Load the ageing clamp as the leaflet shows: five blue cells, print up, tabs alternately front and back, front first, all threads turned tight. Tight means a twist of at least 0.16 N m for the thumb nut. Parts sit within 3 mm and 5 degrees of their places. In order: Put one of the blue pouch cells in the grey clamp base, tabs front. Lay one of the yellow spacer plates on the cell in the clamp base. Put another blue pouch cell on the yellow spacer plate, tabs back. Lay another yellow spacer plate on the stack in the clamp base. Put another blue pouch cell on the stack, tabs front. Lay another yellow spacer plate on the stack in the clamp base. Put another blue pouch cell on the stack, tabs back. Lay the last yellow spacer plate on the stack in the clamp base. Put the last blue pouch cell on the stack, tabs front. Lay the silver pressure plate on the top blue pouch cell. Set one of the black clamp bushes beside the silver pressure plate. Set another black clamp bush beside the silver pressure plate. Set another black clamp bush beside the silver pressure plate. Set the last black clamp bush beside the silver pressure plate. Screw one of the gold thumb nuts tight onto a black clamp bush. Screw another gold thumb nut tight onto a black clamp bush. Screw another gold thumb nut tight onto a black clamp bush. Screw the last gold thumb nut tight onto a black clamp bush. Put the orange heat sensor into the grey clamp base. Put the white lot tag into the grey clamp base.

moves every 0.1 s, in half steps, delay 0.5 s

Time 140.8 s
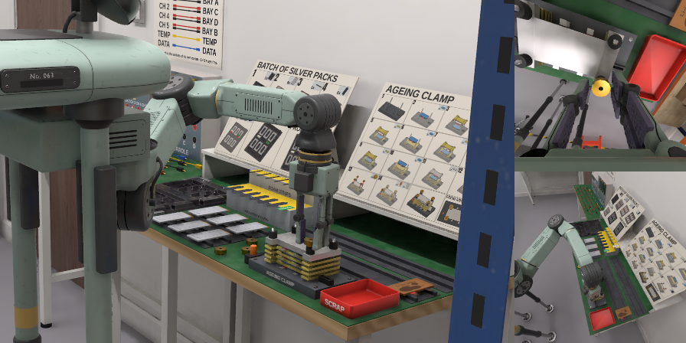C513 R532630653500600500587500451033e461575708

R498500501501630502500e507518504
R498500501500630500492e504504499
R498500501500630500500e502508501
R498500501500628500500e498494499
R501500502500626500500e502502499
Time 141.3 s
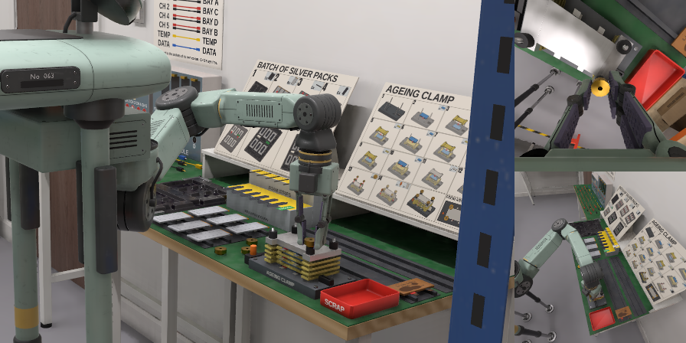C513 R532630653501600500589499454024e464582710

R501500502500630500500e499494498
R501500502500626500500e504504499
R500500500502628499500e499494498
R500500500500626500500e502502499
R500500500500626500500e499494498
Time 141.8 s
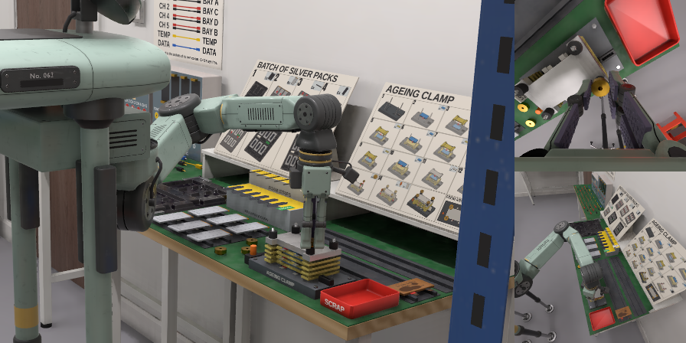C513 R532630653500600500496500400024e465584711

R500500500500628500500e502506501
R500500500500626500500e500498500
R500500500500626500500e504508501
R500500500500628500500e498498501
R500500500500626500500e498494499
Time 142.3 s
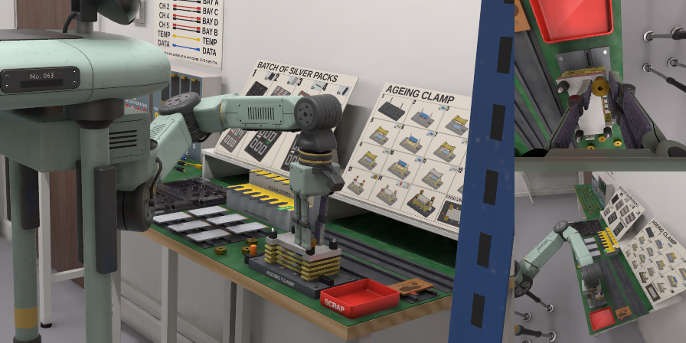C513 R532630653500600500408500460024e465584711

R500500500500628500500e498492499
R499500498500624500500e500498500
R499500498500624500500e501502502
R499500498500628500500
R499500498500620500500
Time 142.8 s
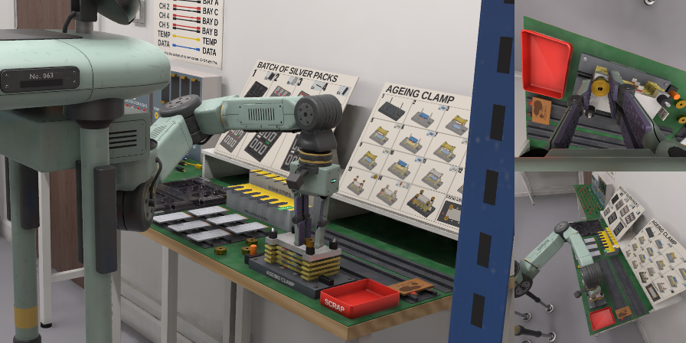C513 R532630653500600500425500566024e465585711

R499500498500576500500
R499500498500530500500
hold
hold
R499500498500450500510e489478499
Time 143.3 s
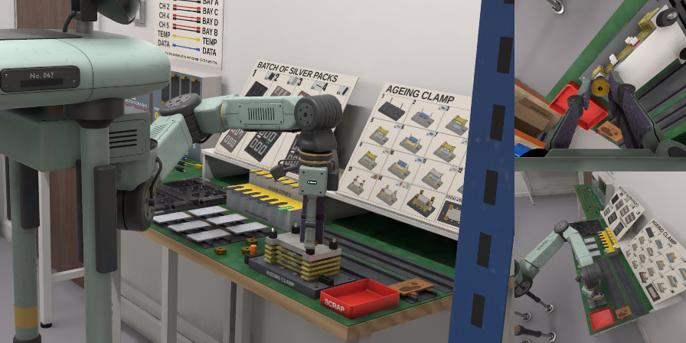C513 R532630653500600500528500596024e466586711

R499500498500400500509
R499500498500374500500
R502500499499374498500e478446489
R502500501499374498500
R500500500500374500500
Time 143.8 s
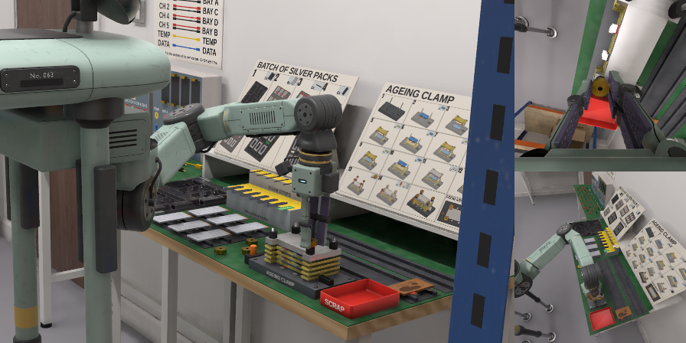C513 R532630653500600501558500581024e467590711

R500500500500372500500e490476494
R500500500500372500500e499502502
R501500502499372498500e499504502
R501500502499372498500e499506502
R501500502500374500500e496496499
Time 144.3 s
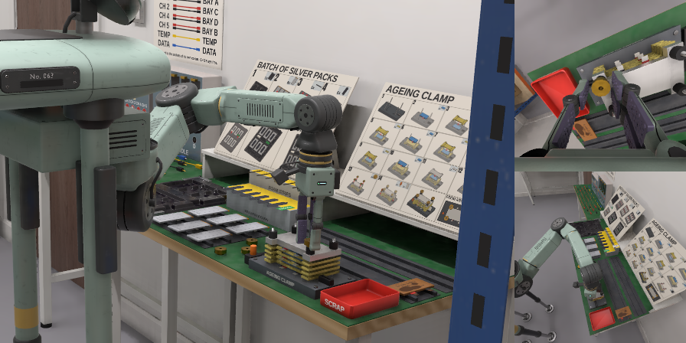C513 R532630652500600501463500593033e463578709

R500500500498374501500e500502500
R500498500500374500500e500500500
R498500501500376500500e498500501
R498500501500374500500e500502500
R498500501500374500500e498496499
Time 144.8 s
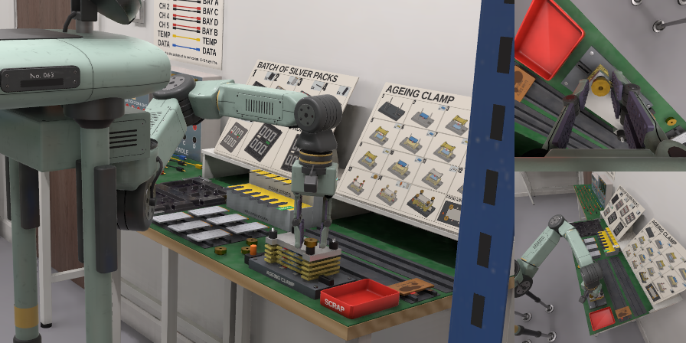C513 R532630653500600501400500506033e461575708

R500500500500374500500e501504502
R500500500500372500500e500498500
R500500500500372500500e500500500
R498500501500372500500e502508501
R498500501500370500500e498498499
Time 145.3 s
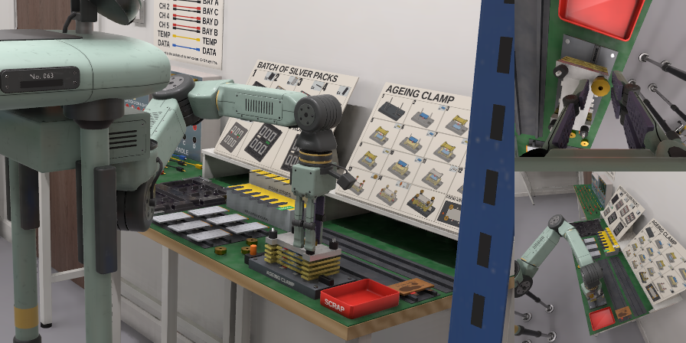C513 R532630653500600500451500413033e461575708

R500500500500372500500e500498500
R499500498500374500500e502500499
R499500498500392500467e505510503
R500500500500474500500
R500500500500564500500
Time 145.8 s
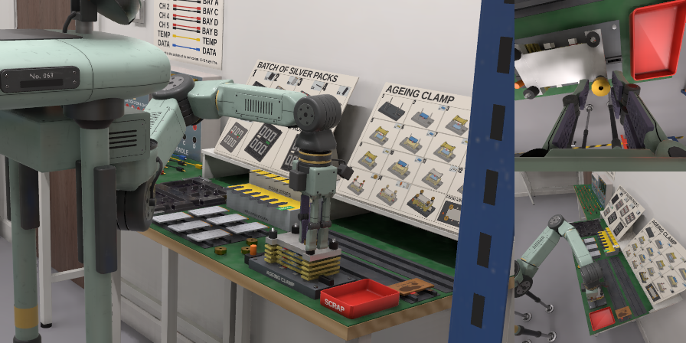C513 R532630653500600500557500418033e461575709

R502502499500616500500e520554513
R500502500501628502500
R500502500500630500500e509524504
R500502500500628500500e498494499
R500502500500626500500e498494499
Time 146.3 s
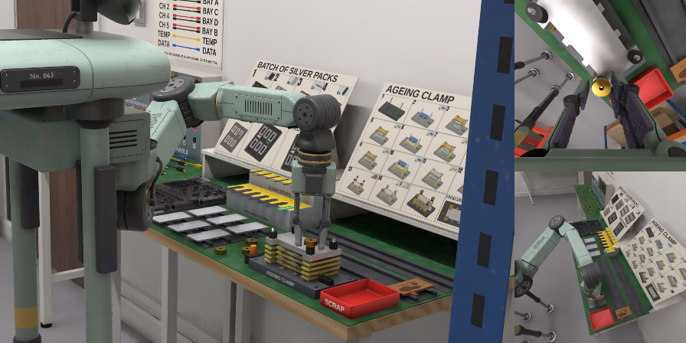C513 R532630653500600500599500483026e462578710

R500502500500624500500e500500500
R500502500500626500500e502508501
R500502500500628500500e502502499
R500502500501626502500e504502499
R500502500501626502500e499492498
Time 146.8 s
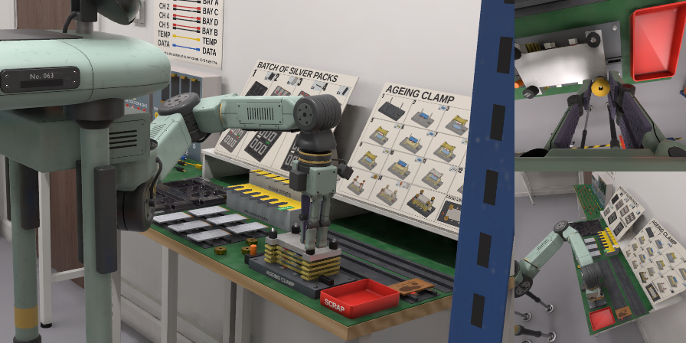C513 R532630653500600500538500408024e464584711

R500502500500626500500e504504499
R500502500500626500500e500498500
R500502500500626500500e504508501
R500502500500628500500e500500500
R500502500500626500500e502508501
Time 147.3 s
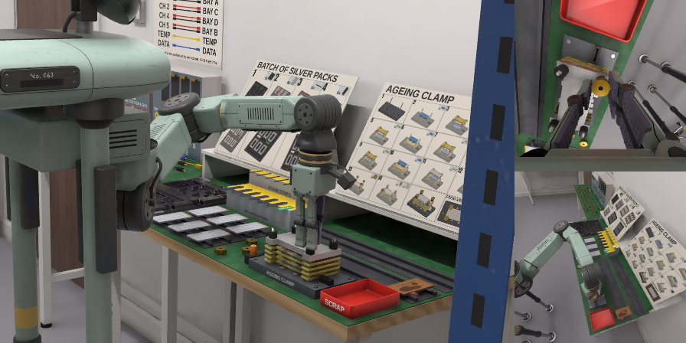C513 R532630653500600500426500433024e465584711

R499502498500628500500e499494498
R500502500500626500500e500502500
R498502501500628500500e496494499
R500502500500628500500e501506502
R502500499500628500500e498496501
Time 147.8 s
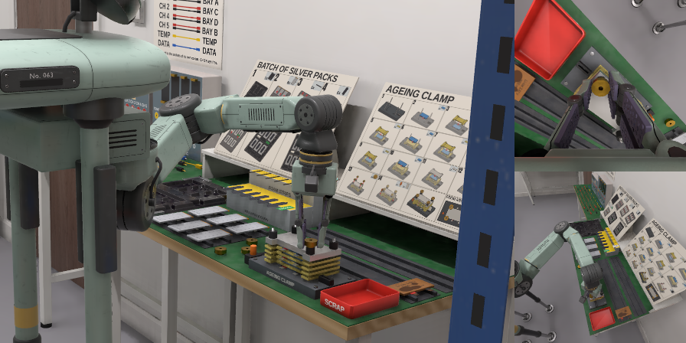C513 R532630653500600500404500526024e465585711

R502500499500628500500
R499500498500620500500
R498500501500580500500e509526504
hold
hold
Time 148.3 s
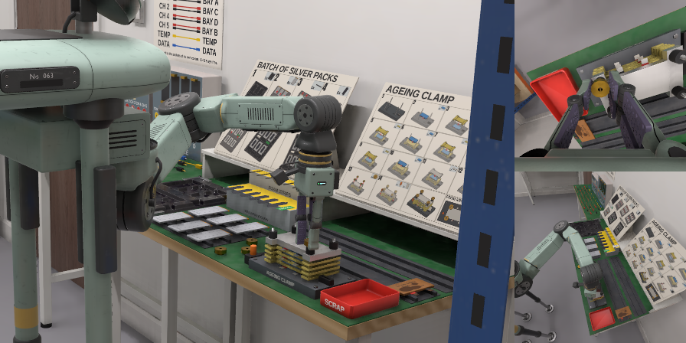C513 R532630653500600500482500598024e465584711

R501500498498502499500
hold
hold
R501500498500500500510
R501500498500500500509
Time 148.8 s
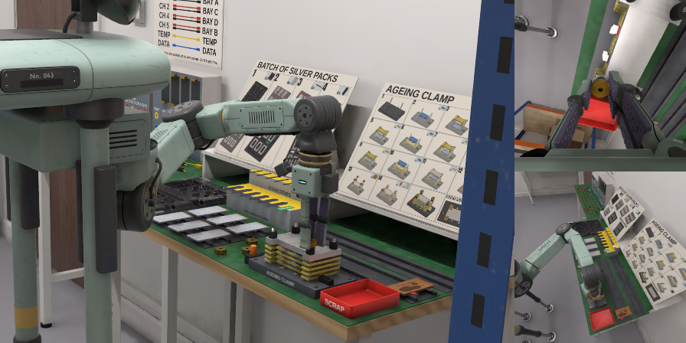C513 R532630653500600501558500582024e467588711

hold
hold
hold
hold
R500470500
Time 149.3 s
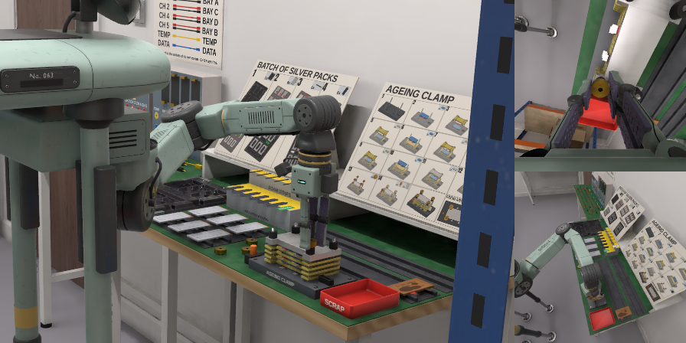C513 R532630653500600500558500581025e466589711

R497442503500494500500
R485424523500458500500
R471432547500420500500
R462456566500396500500
R457484572498392501500e402462500
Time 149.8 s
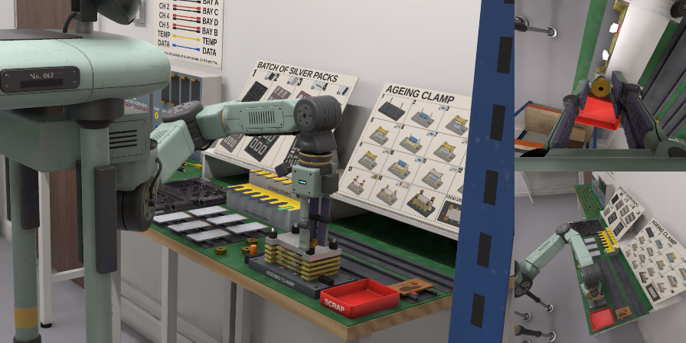C513 R532629653500600500558500581033e467588711

R456504574498390501500e397466495
R455514570501392502500
R457522570501390502500
R460526567500390500500
R460530565500388500500e428496488
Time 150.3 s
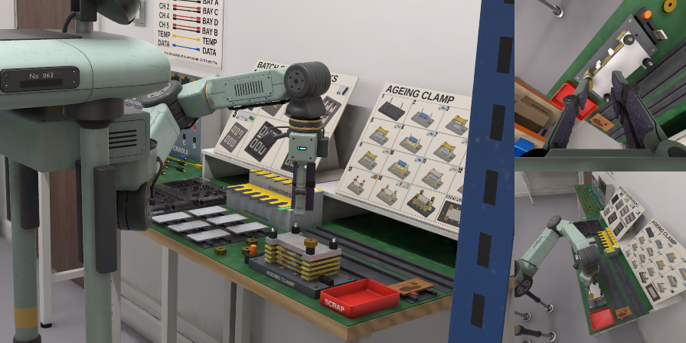C513 R526615662500600500505500600033e456579711

R461532562501390502500e440510493
R463540562501390502500
R464544559500390500500e445512490
R462550560502390499500e448522493
R464558558502390499500e454518492
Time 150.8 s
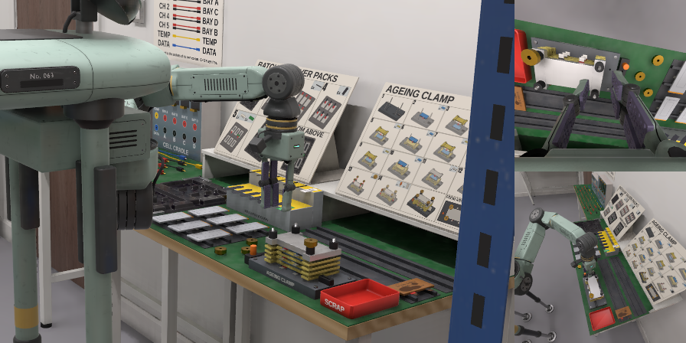C513 R515620680500600500420500560033e432572708

R470564550500398500500
R476568542500406500500
R486556525500438500500
R493544512502466501500
R497524503502486499500
